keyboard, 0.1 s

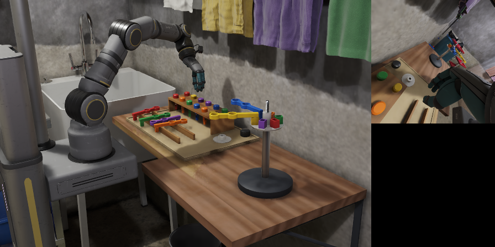R 31 441 1586, 1 100 -3, 42 -3 -91, 19, tips 12 23 104, 18 55 105, 4 55 105. Base. Camera 632, -1 34 94, 100 3 0

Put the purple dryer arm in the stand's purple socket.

> a11 f13 w16 q1
